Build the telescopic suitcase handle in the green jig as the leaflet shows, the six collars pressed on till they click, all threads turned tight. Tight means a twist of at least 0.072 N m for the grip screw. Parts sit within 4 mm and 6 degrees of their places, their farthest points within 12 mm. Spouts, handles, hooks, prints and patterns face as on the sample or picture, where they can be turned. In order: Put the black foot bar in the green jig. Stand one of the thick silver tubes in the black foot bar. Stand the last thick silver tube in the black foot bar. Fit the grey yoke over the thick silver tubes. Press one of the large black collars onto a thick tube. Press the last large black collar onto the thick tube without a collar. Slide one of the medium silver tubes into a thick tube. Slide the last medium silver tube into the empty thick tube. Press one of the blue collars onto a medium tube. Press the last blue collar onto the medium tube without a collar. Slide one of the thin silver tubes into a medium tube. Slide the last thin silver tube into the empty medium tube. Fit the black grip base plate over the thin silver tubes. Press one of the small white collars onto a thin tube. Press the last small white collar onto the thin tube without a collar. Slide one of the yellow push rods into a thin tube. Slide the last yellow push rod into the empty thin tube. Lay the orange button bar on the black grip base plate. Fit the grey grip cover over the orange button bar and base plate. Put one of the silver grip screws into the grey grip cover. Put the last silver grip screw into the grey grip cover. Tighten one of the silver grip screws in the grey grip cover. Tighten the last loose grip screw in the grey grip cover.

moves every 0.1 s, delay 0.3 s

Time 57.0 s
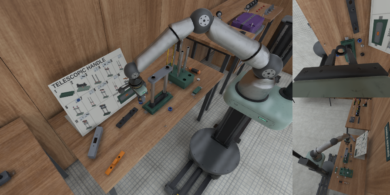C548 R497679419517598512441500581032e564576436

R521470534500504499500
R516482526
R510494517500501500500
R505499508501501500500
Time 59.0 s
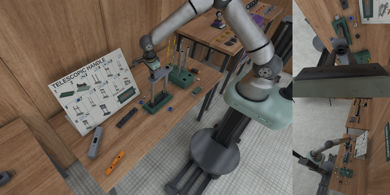C548 R515666444518598511448500586033e581561448

hold
R500503500
R500506500
R500507500
R500510500
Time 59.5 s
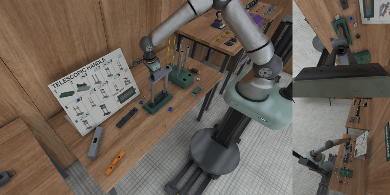C548 R515667444518598511448500586032e581561448

R501513500
R501515500
hold
hold
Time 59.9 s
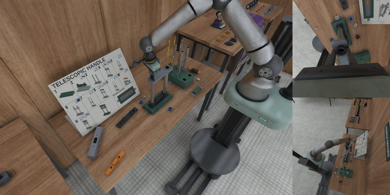C548 R515668444517598511448499586032e580561448

R502506501
R502500501
R502498501
hold
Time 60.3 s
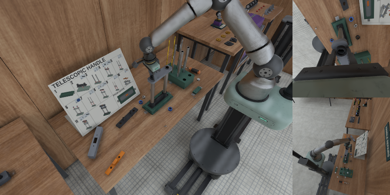C548 R515668444517598511448499585032e580562448

R500498500500500499500
R500499500
hold
R500499500500500500510
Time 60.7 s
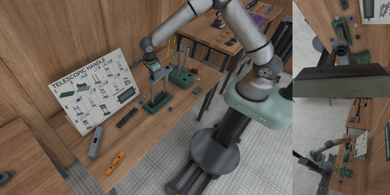C548 R515668444517598511448499586032e581561448

R500499500500500500509
hold
hold
hold
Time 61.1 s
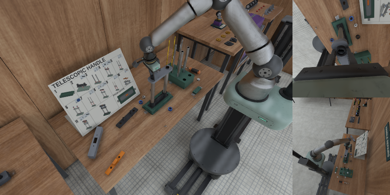C548 R515668444517598511448500586038e580561448

hold
R500489501500500500513
R497479505
R489479520500502500500
R481485537500503499500
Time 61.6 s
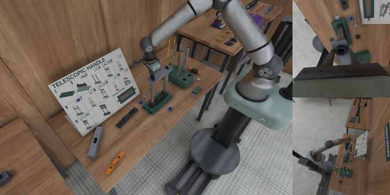C548 R515668444517598511448500586041e581561448

R477489546500504499500e492519518
R477493548500505500500
R482506547500505501500
R488521543500505500500
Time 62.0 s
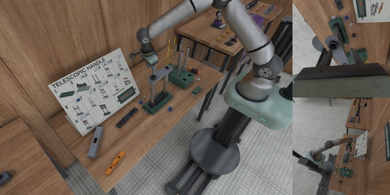C548 R511659453518598510450500587054e581562450

R498536532500505500500
R506547519500505500500
R512551511501504501500
R514553508501504501500e498518512
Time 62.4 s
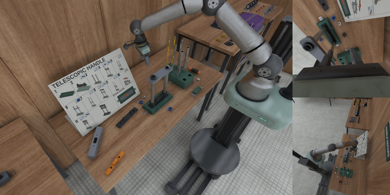C548 R503662473519598509457501590054e576573457

R515552507500504500500e497521513
R514552506500504500500e495523511
R514552506500503500500e495524510
R514552507500504500500e495526509
